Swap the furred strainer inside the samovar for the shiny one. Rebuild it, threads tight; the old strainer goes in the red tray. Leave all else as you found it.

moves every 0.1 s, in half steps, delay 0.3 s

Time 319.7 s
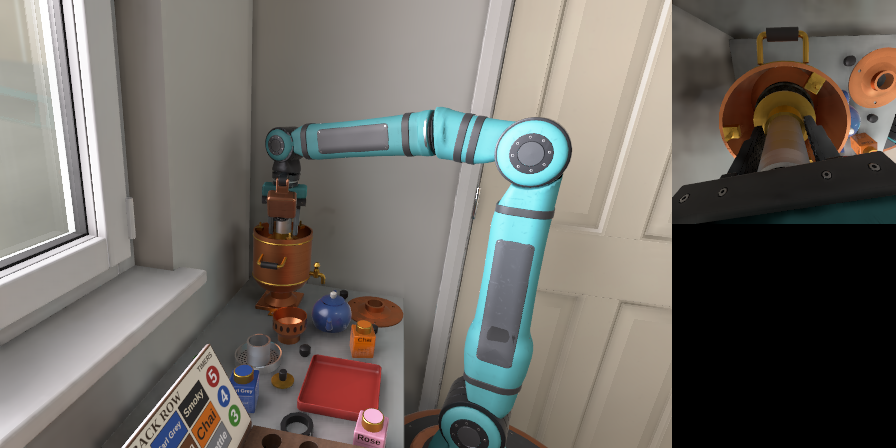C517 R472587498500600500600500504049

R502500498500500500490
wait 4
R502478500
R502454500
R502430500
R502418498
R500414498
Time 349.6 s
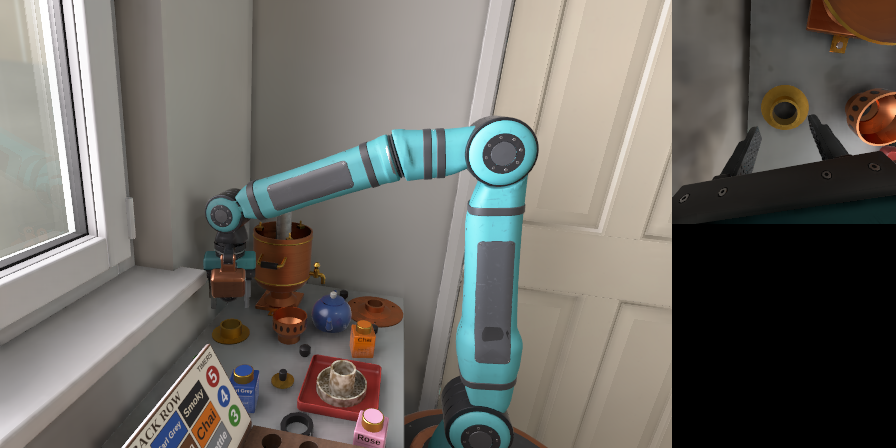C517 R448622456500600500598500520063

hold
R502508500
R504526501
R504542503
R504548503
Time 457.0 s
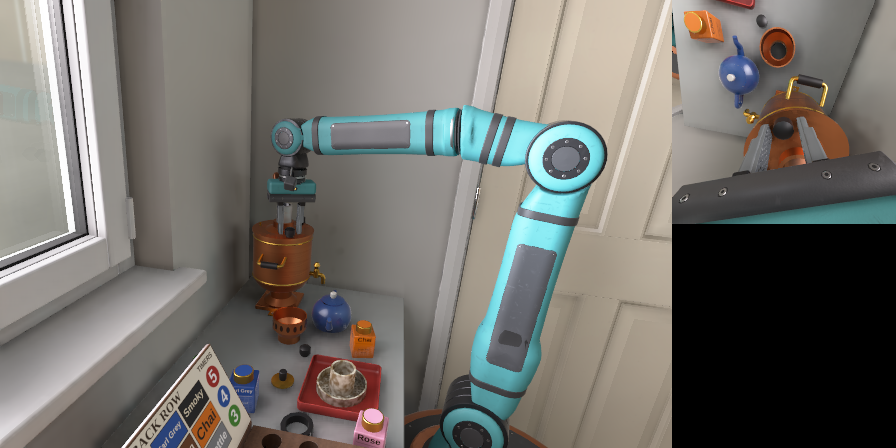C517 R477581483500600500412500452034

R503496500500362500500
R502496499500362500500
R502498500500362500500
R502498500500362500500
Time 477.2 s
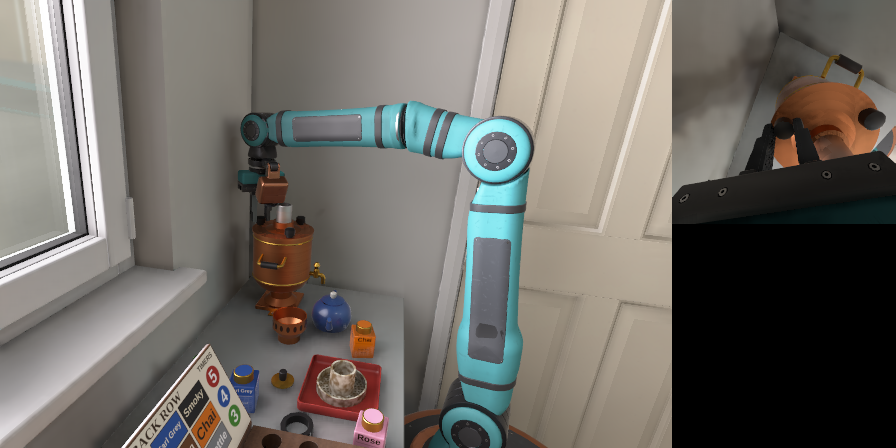C517 R456580501500600500596500529025

R502502500500626500500
R502502499500590500500
R502502499500548500510
hold
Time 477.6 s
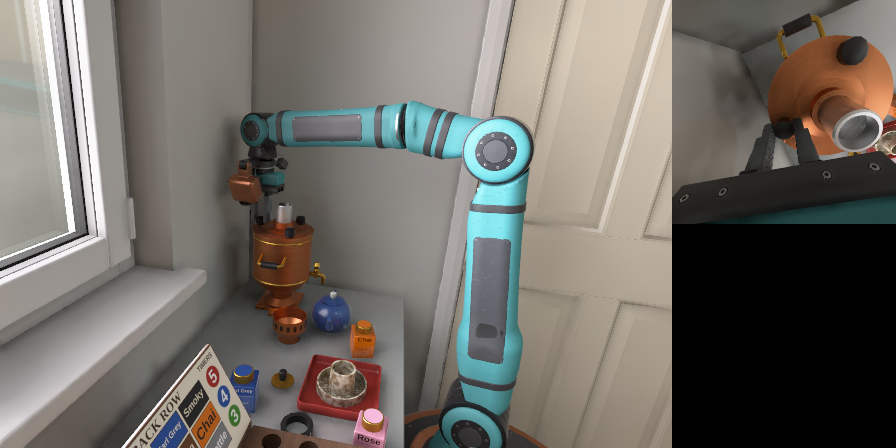C517 R456580501500600500584500445025

hold
hold
R503496500500492500500
R502496499500456500500
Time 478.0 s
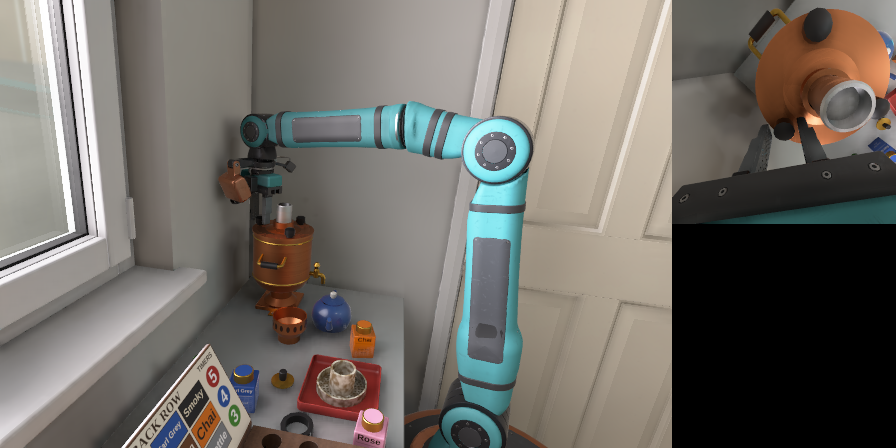C517 R456581501500600500576500435035

R502496499500412500500
R502496499500382500500
R502496499500370500500
R502498499500368500500
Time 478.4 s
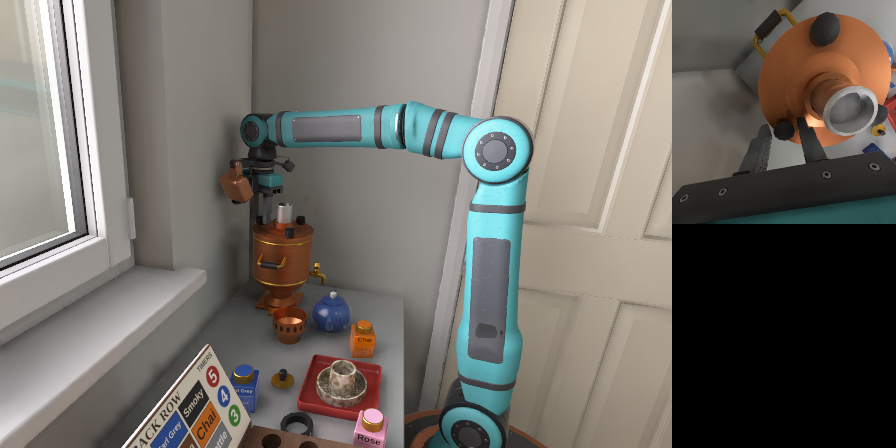C517 R456581501500600500589500454035

R502498500500368500500
R502496500500368500500
R502496501500376500500
R503496499500412500500
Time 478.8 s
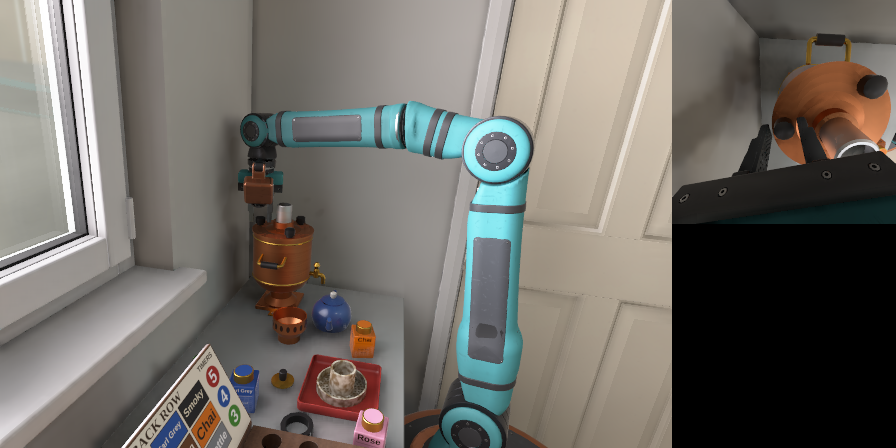C517 R456580500500600500595500531035

R503498500500454500500
hold
R502498499500498500465
hold
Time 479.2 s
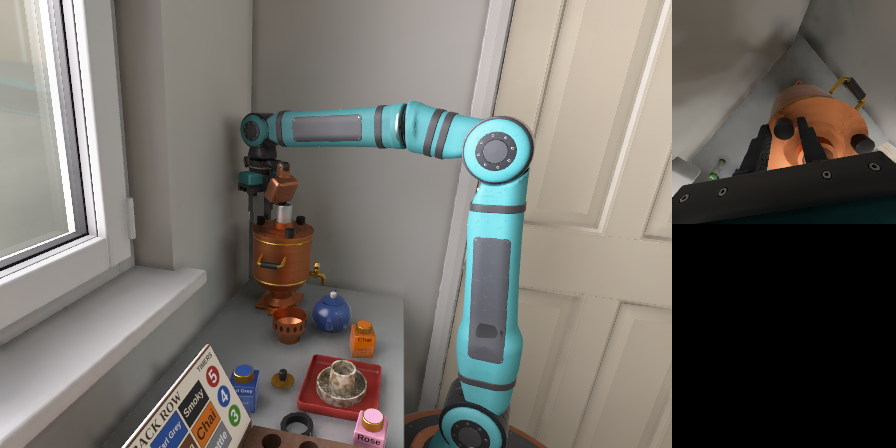C517 R456580501500600500563500578035

R502498499
hold
hold
hold
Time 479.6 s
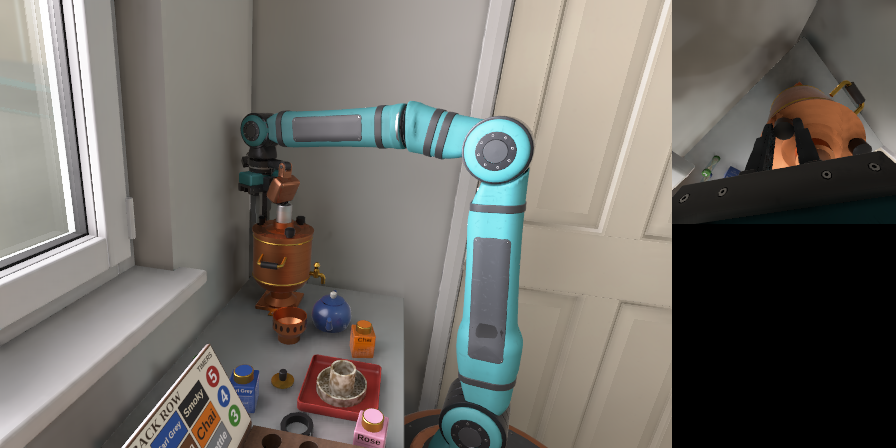C517 R456580501500600500562500578025

R502500499500544500500
R502500499500588500500
R501500499500622500500
R501500498500632500500
R503500499500634500500
R502500499500634500500
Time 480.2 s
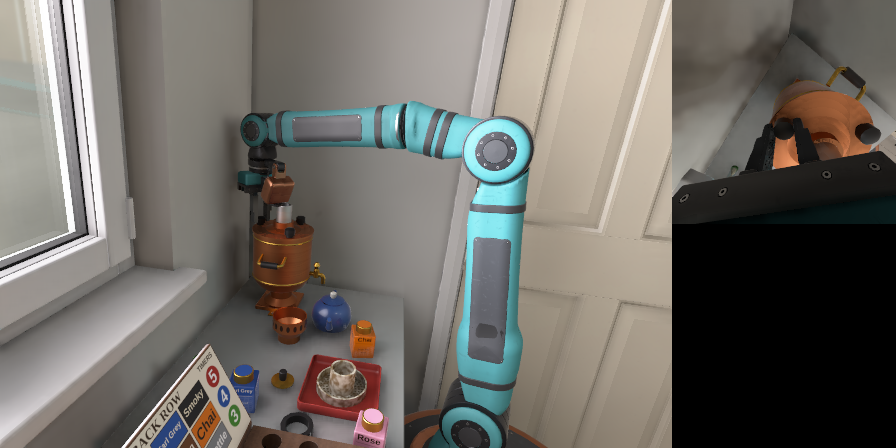C517 R456580501500600500588500547025

R502502498500634500500
R502502500500626500500
R502502499500588500500
R502502499500546500510
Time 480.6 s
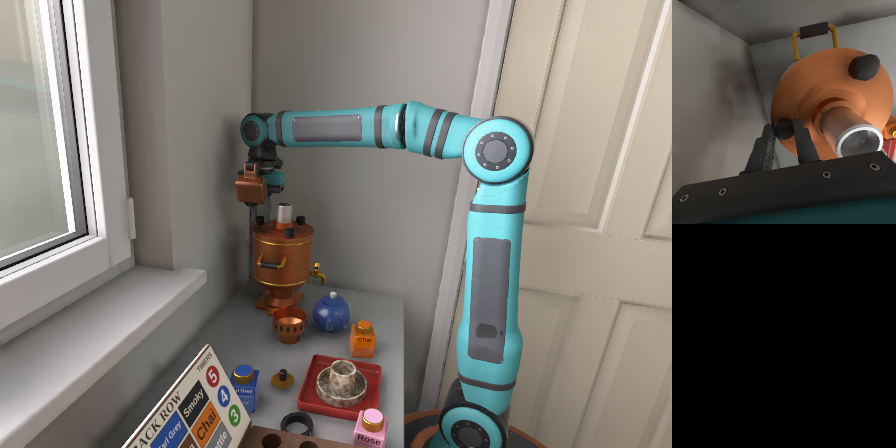C517 R456580501500600500592500460025

hold
hold
hold
R502496499500492500500
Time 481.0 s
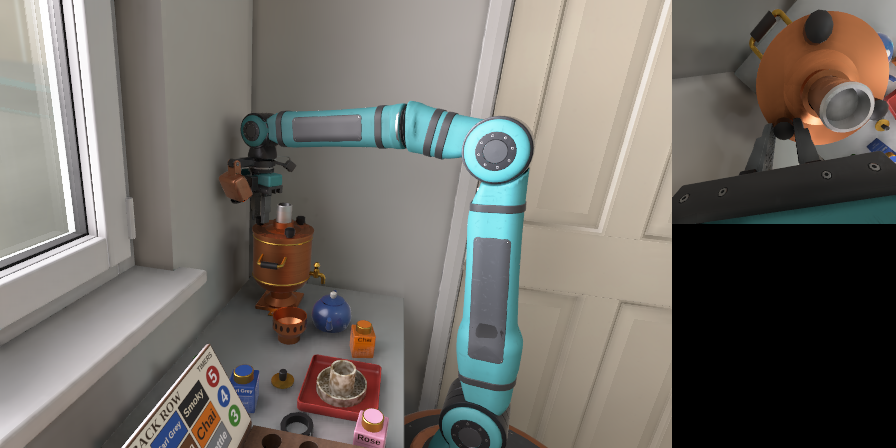C517 R456581501500600500576500435035

R502496499500456500500
R502496499500414500500
R503496500500382500500
R503496501500370500500
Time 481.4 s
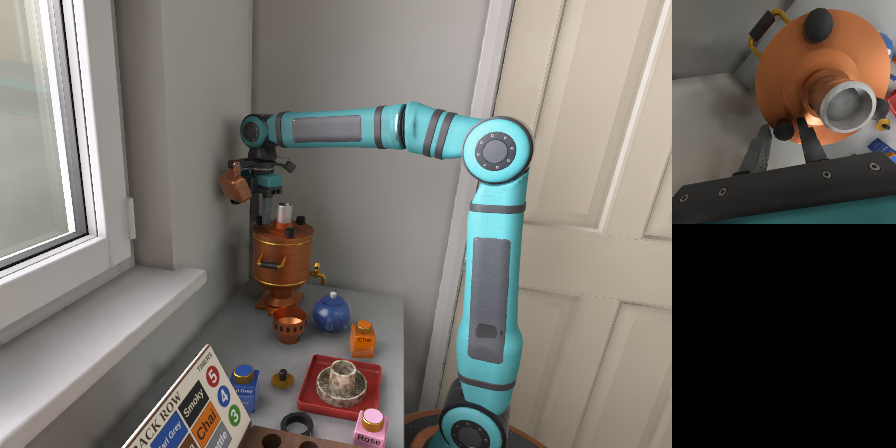C517 R456581501500600500581500441035

R502496499500368500500
R502496500500368500500
R502496498500368500500
R503496499500374500500
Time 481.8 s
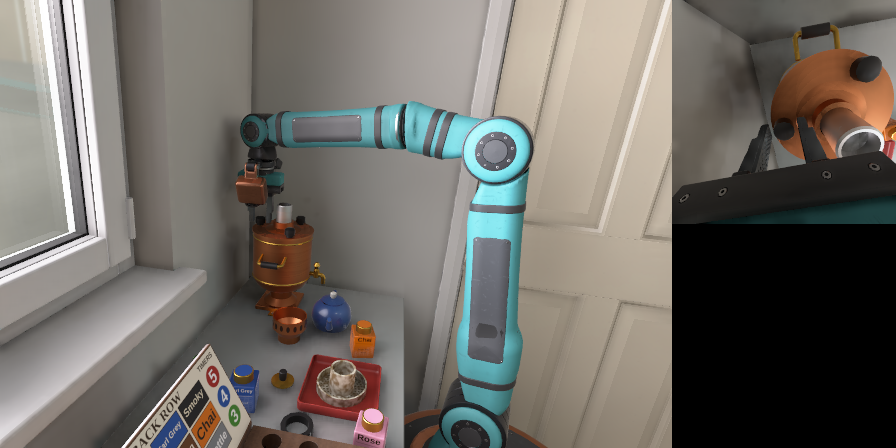C517 R456581501500600500599500511035

R503496499500412500500
R503496500500454500500
hold
R502498499500498500465
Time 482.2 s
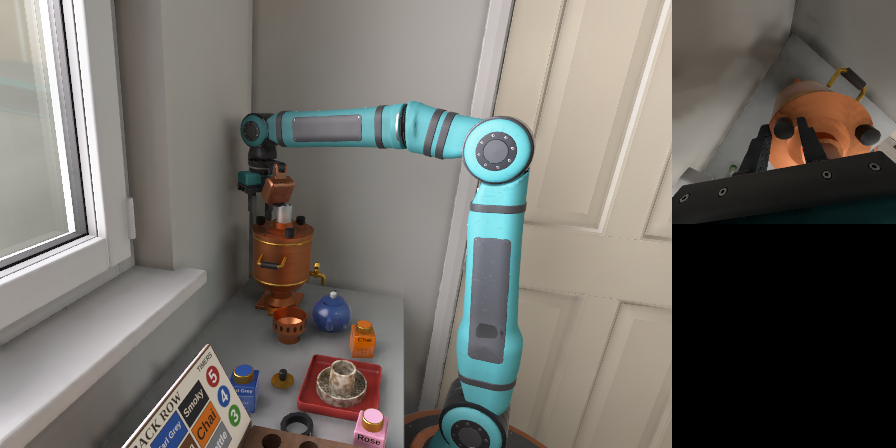C517 R456580501500600500567500574035

hold
hold
R502500499
hold
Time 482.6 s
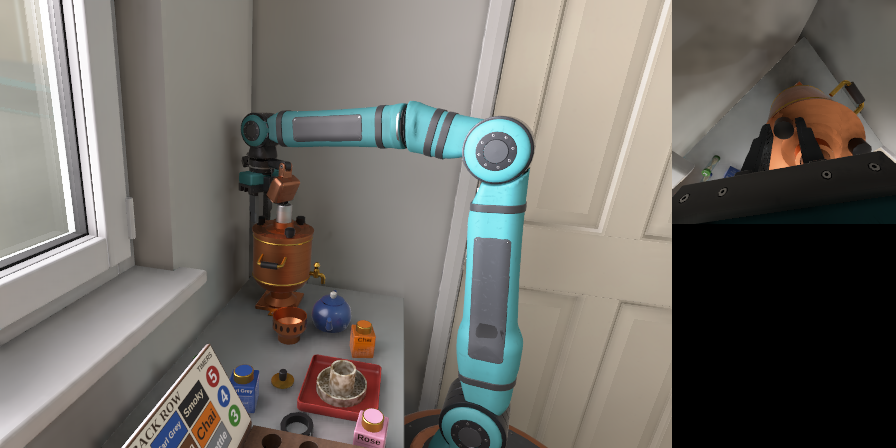C517 R456580501500600500562500578025

hold
R502500499500544500500
R502500499500588500500
R501500499500622500500
R501502498500632500500
R503502499500634500500
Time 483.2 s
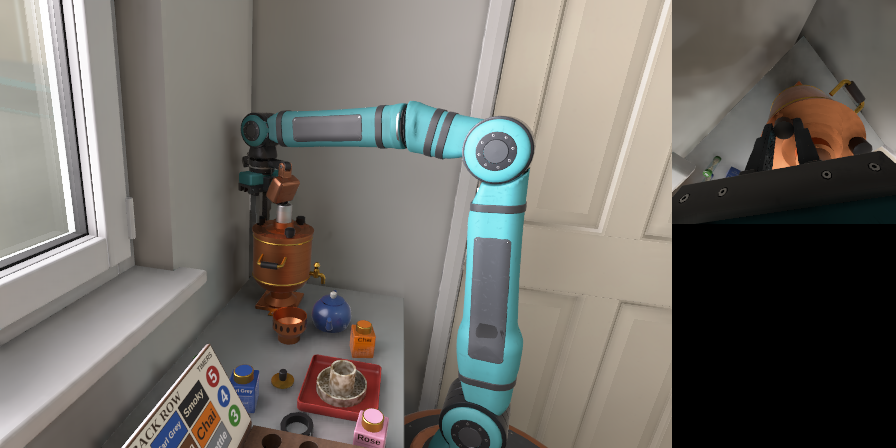C517 R456580501500600500572500570025

R502502501500634500500
R502502500500634500500
R502502500500626500500
R502502499500590500500
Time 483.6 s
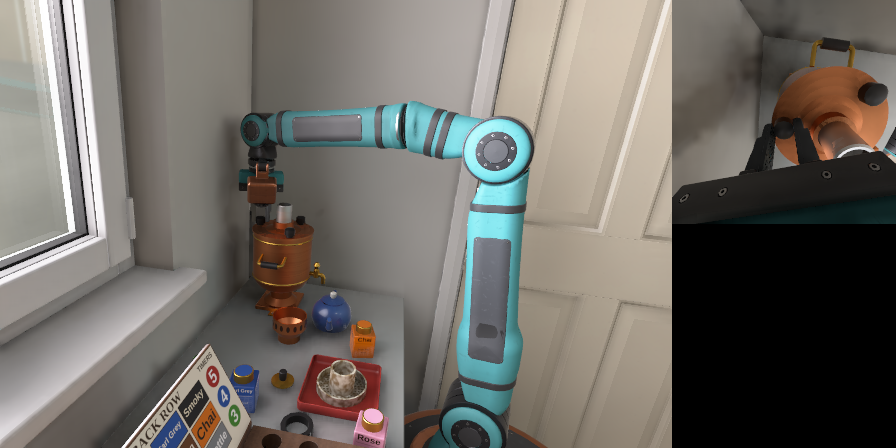C517 R456580501500600500600500499025

R502502499500548500510
hold
hold
hold
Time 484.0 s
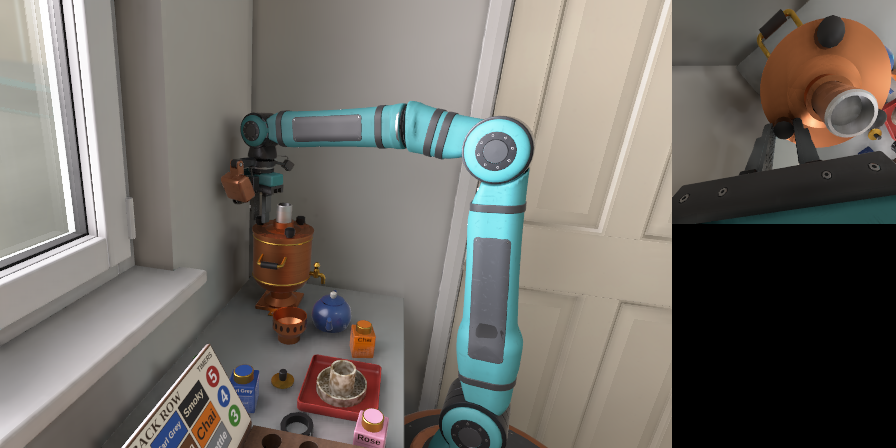C517 R456580501500600500577500437033

R503496500500492500500
R503498500500456500500
R503498500500412500500
R502496499500382500500
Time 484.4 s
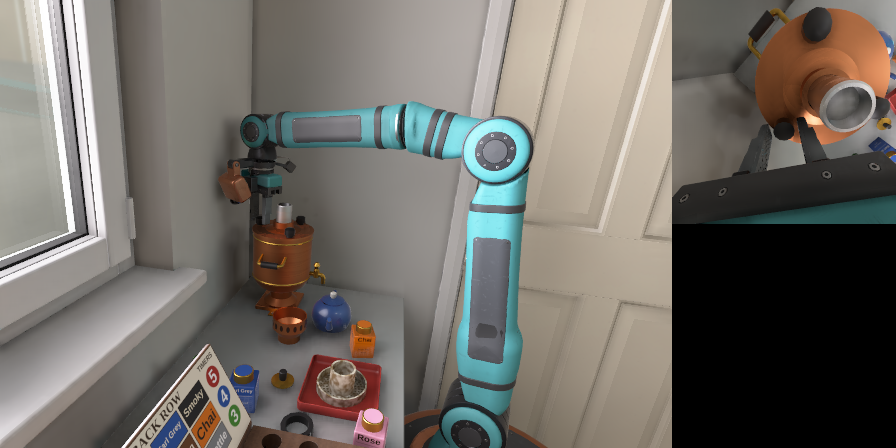C517 R456581501500600500576500435035

R502496499500370500500
R502496499500368500500
R502496500500368500500
R502496498500368500500
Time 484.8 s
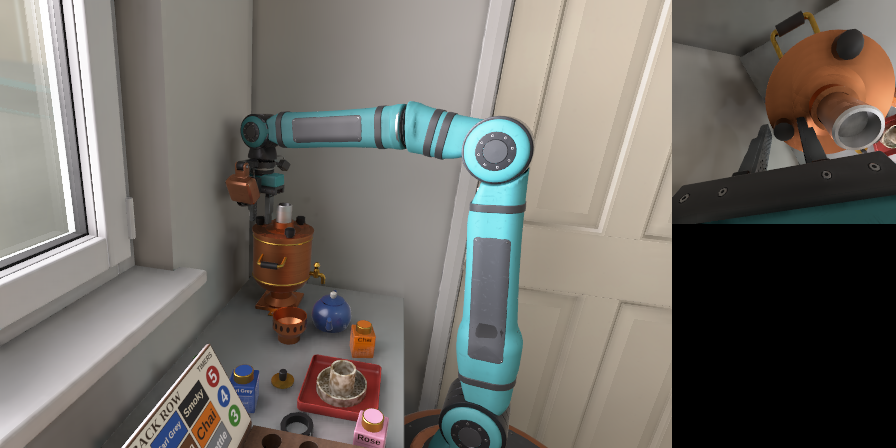C517 R456581501500600500598500481035

R503496499500374500500
R503498499500412500500
R501498498500454500500
hold
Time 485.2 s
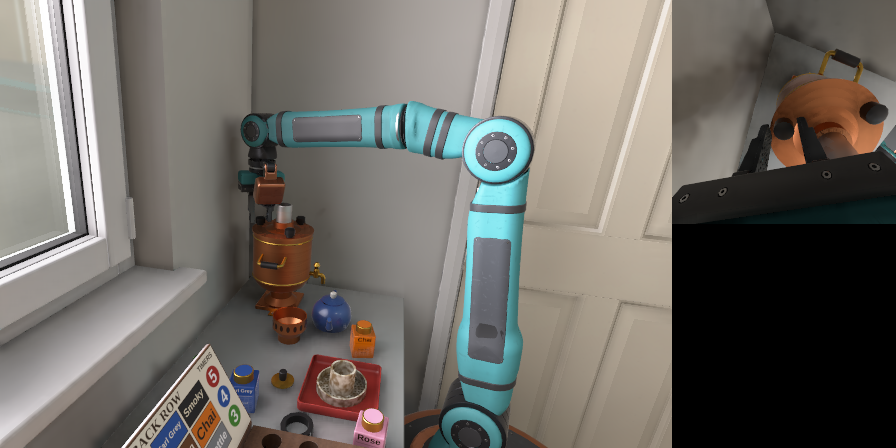C517 R456580501500600500582500557035

R502498499500498500465
hold
hold
hold
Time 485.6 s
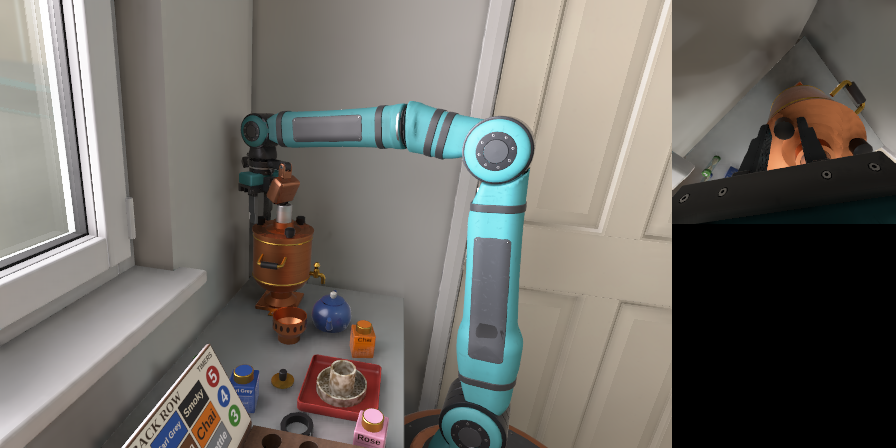C517 R456580500500600500562500579034

hold
hold
R502500499500544500500
R502500499500590500500
R501500499500622500500
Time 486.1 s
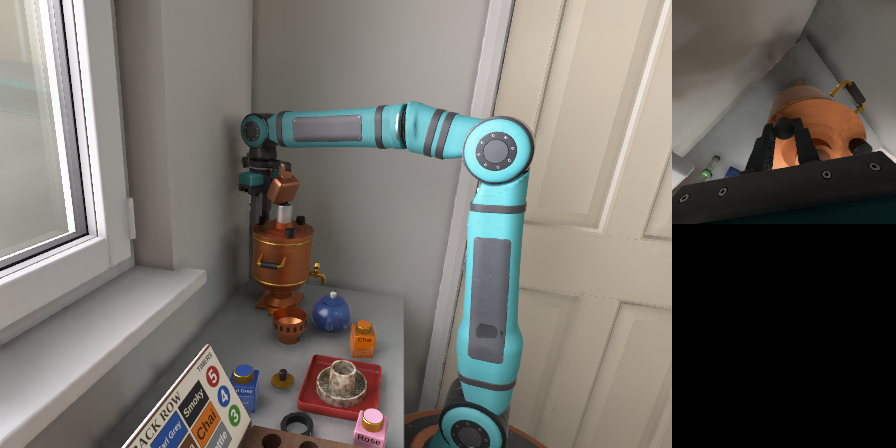C517 R456580501500600500562500578024

R501500498500630500500
R503500499500632500500
R502500501500634500500
R502502500500634500500
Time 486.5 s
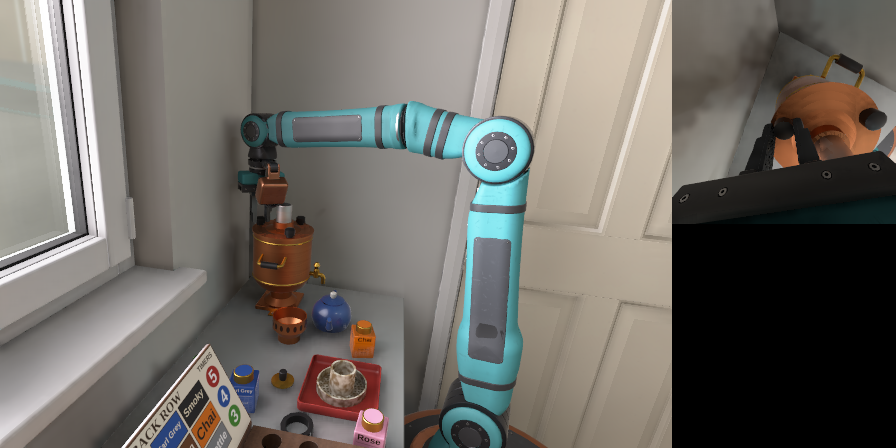C517 R456580501500600500596500529024

R502502500500626500500
R502502499500588500500
R502502499500546500510
hold
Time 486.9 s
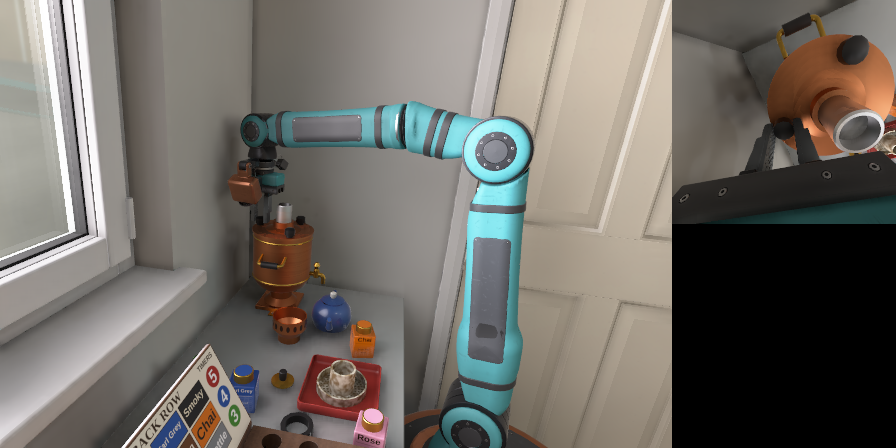C517 R456581501500600500588500452024

hold
hold
R503496500500494500500
R503496500500456500500
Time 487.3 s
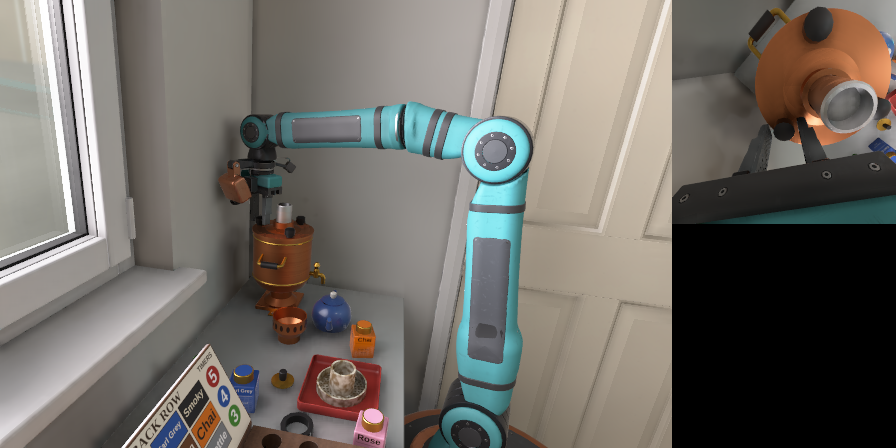C517 R456581501500600500576500435034

R503496500500414500500
R502496499500382500500
R502496499500370500500
R502496499500368500500
R502496500500368500500
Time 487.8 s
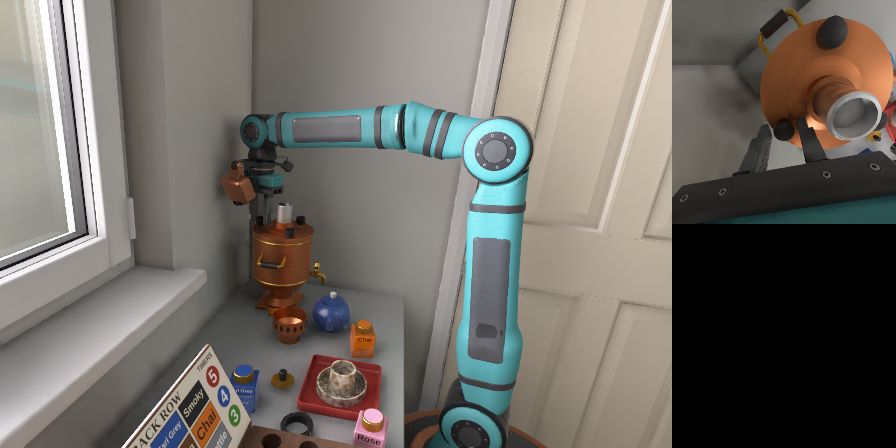C517 R456581501500600500592500462034

R502494498500368500500
R503496499500374500500
R501496498500412500500
R501498498500454500500
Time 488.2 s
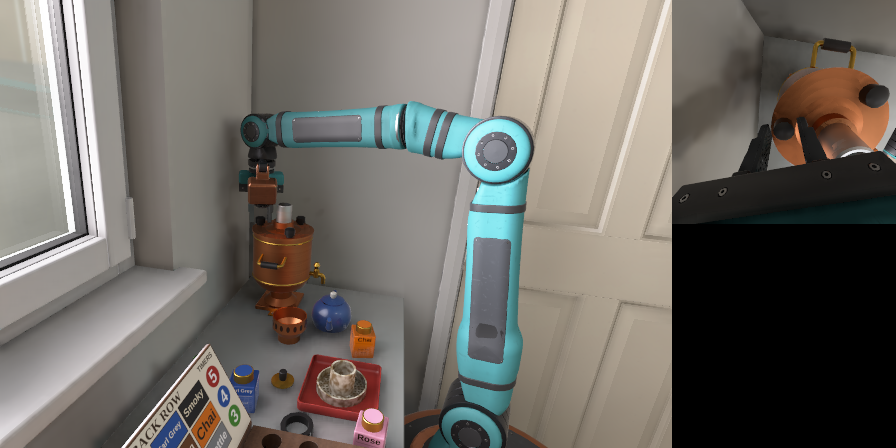C517 R456581501500600500592500539034

hold
R503498500500498500465
R503498500500500500500
hold
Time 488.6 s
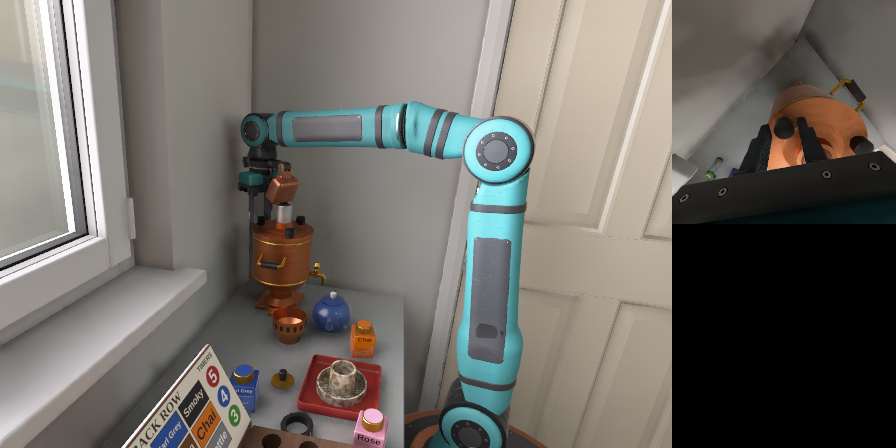C517 R456580500500600500562500578034

hold
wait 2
R502498499500544500500
R502500499500590500500
R501500499500622500500
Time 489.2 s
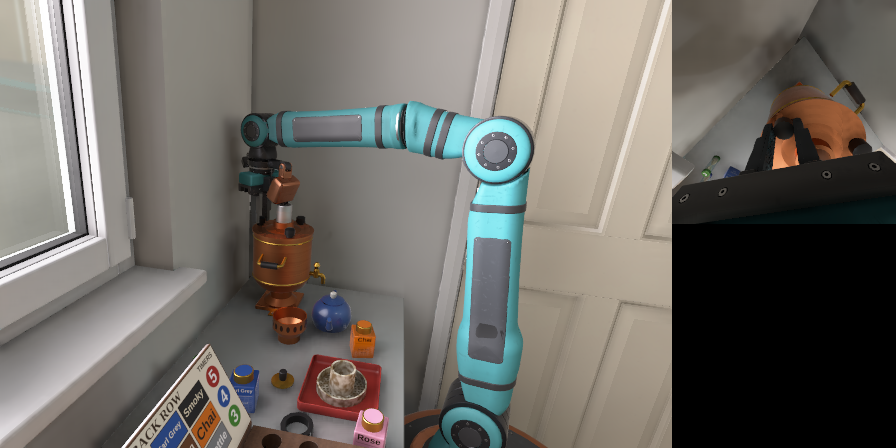C517 R456580501500600500563500578024

R501500498500630500500
R503500499500632500500
R502500501500632500500
R502500500500632500500
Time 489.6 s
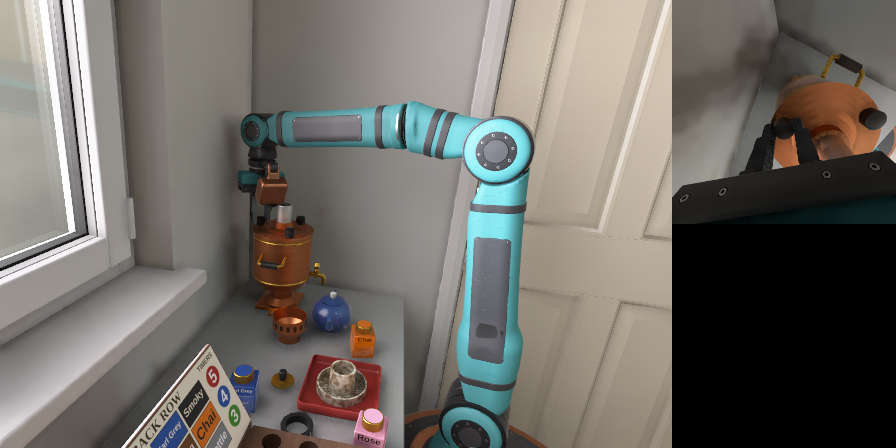C517 R456580501500600500596500529024

R502502500500626500500
R502502499500588500500
R502502499500546500510
hold
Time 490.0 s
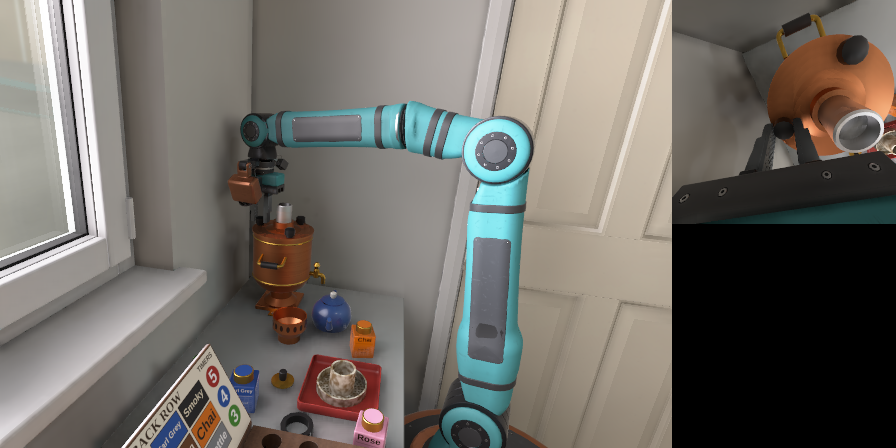C517 R456580501500600500588500452024

hold
hold
R503496500500492500500
R503496500500456500500
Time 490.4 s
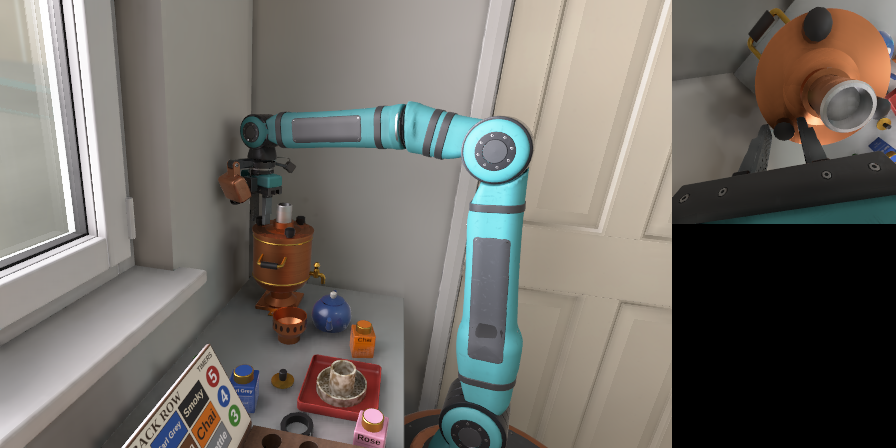C517 R456581501500600500576500435034

R503496500500412500500
R502496499500382500500
R502496499500370500500
R502496499500368500500
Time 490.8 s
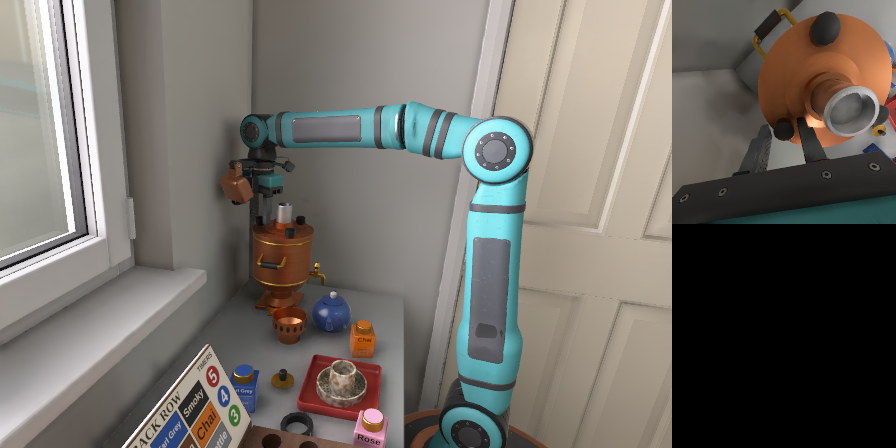C517 R456581501500600500589500454034

R502496500500368500500
R502496498500368500500
R503496499500374500500
R501496498500412500500
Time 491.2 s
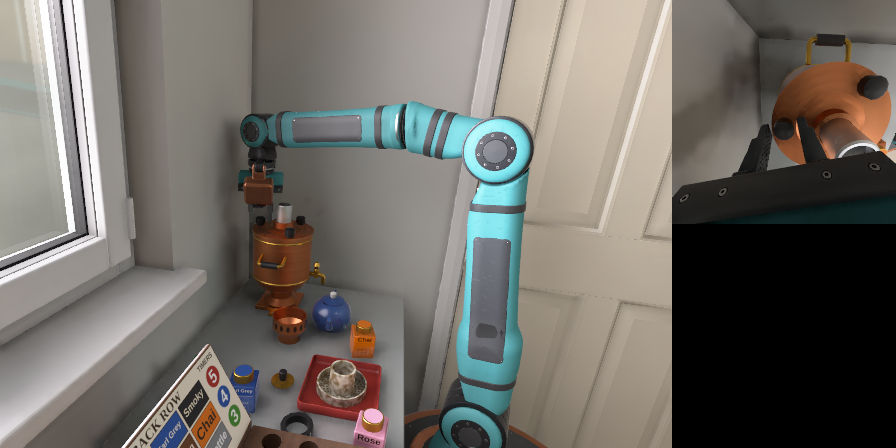C517 R456581501500600500592500540034

R501496498500454500500
hold
R503498500500498500465
hold
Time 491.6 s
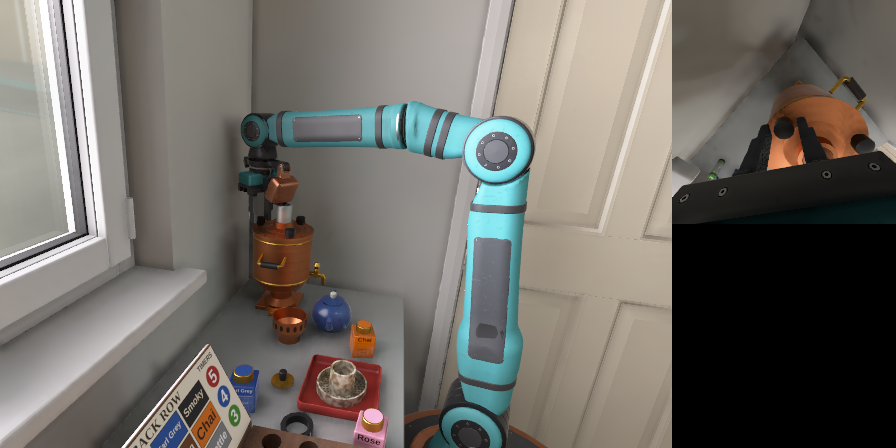C517 R456580500500600500563500578034

hold
R502500499
hold
hold
R502500499500544500500
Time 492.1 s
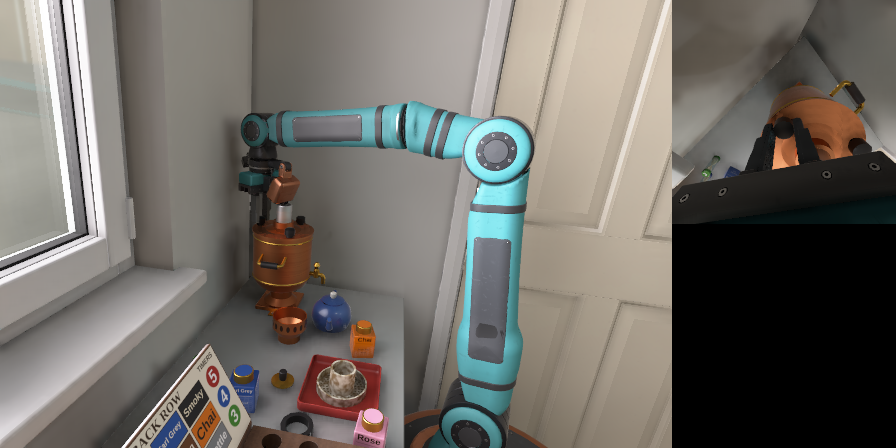C517 R456580501500600500562500578024

R502500499500590500500
R501500499500622500500
R501500498500632500500
R503502499500634500500
R502502501500634500500
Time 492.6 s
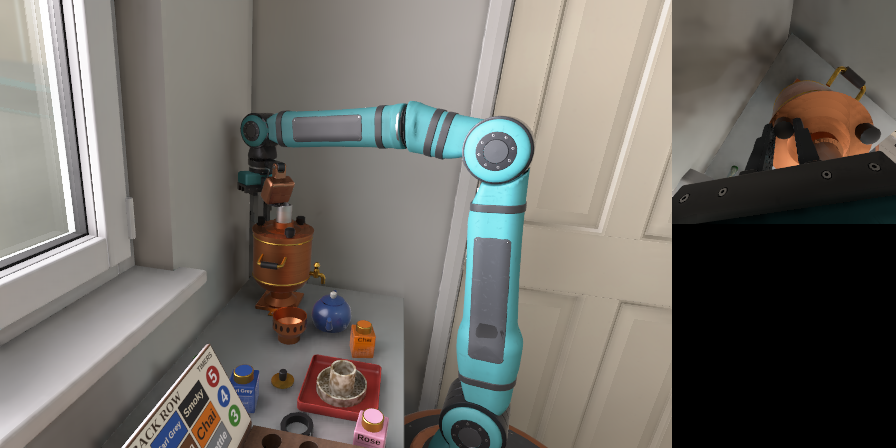C517 R456580501500600500588500547024

R502502500500634500500
R502502500500626500500
R502502499500590500500
R502502499501548502510
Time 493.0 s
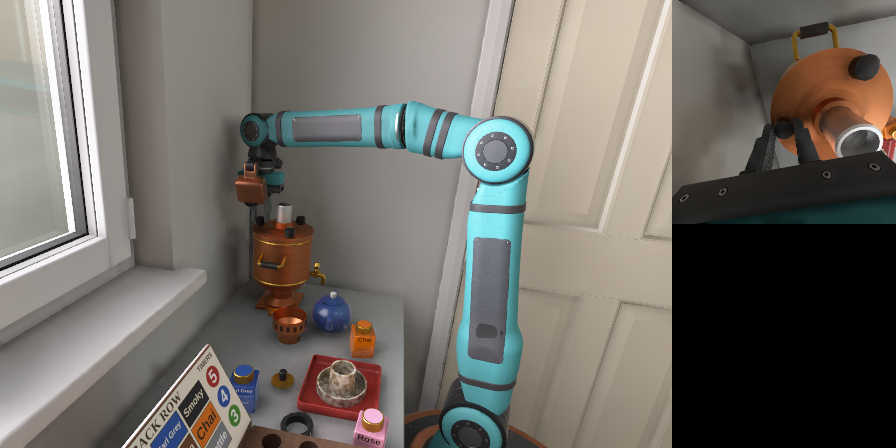C517 R456580501500600500595500470024

hold
R502502499500504500500
hold
R503496500500492500500
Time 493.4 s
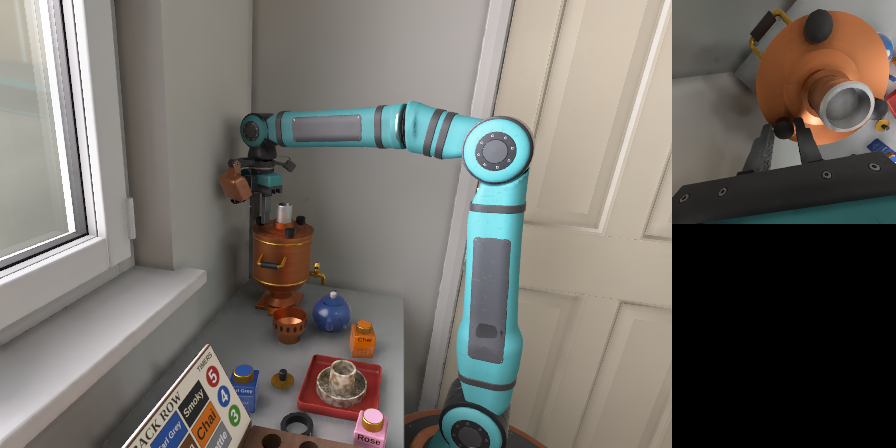C517 R456581501500600500576500435034

R503496500500456500500
R503496500500412500500
R502498499500382500500
R502498499500370500500
